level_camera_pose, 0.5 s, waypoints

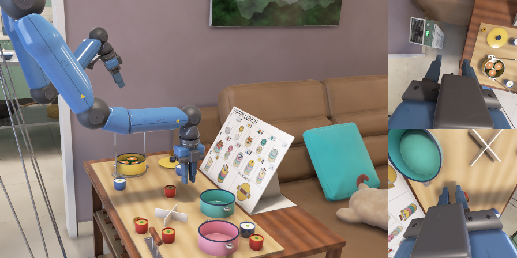R 0 632 1400, 0 100 0, -88 0 -48, 19. L -312 409 1902, 31 90 31, 42 17 -89, 51. Base. Camera 1539, 1 31 95, 100 -3 0
R500658600500600500412500452019 L422602725531590531542517411051 B500500500

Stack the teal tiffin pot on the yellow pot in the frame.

R512662585500600500407500463019
